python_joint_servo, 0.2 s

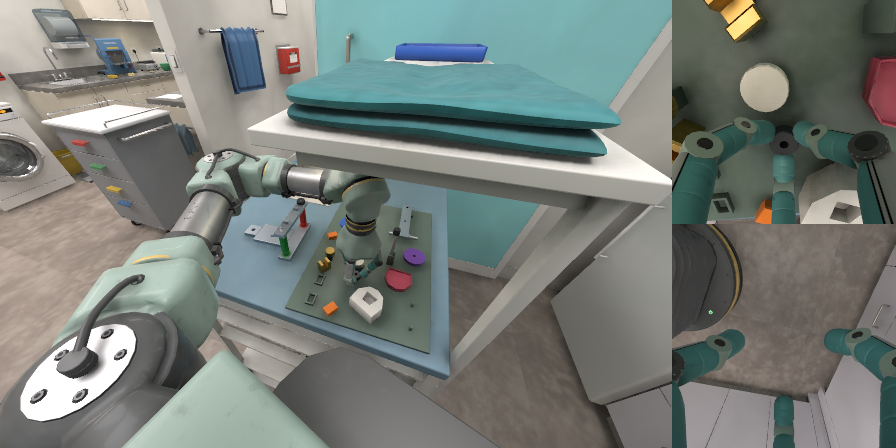R joints 85 103 -77 138 -122 116 -90, 234 -441 56, 0 0 -100, -3 -100 0, 70, tips 0 -43 147, 38 22 147, -37 21 147. L joints 88 47 -85 124 -127 115 -12, 404 201 31, 0 0 -100, 62 -78 0, 18, tips 0 17 146, 15 -8 146, -15 -9 146. Torso joints 302. Base. Head 34 40. Camera 94 47 477, 63 43 -65, 56 -83 0
right.servo_j([1.475, 1.790, -1.336, 2.417, -2.129, 2.024, -1.578])
right.gripper.move(0.070)
right.move_thumb(0.000, -0.043, 0.147)
right.move_index(0.038, 0.022, 0.147)
right.move_middle(-0.037, 0.021, 0.147)
left.servo_j([1.538, 0.827, -1.485, 2.173, -2.217, 2.000, -0.217])
left.gripper.move(0.018)
left.move_thumb(0.000, 0.017, 0.146)
left.move_index(0.015, -0.008, 0.146)
left.move_middle(-0.015, -0.009, 0.146)
torso.move(0.302)
base.move(0.000, 0.000, 0.000)
head.move(0.599, 0.699)

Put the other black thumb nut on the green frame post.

right.servo_j([1.476, 1.790, -1.335, 2.419, -2.129, 2.025, -1.577])
right.move_index(0.037, 0.022, 0.146)
right.move_middle(-0.037, 0.022, 0.147)
left.servo_j([1.516, 0.945, -1.376, 2.134, -2.139, 1.973, -0.124])
left.gripper.move(0.003)
left.move_thumb(0.000, 0.007, 0.142)
left.move_index(0.003, -0.002, 0.140)
left.move_middle(-0.003, -0.002, 0.140)
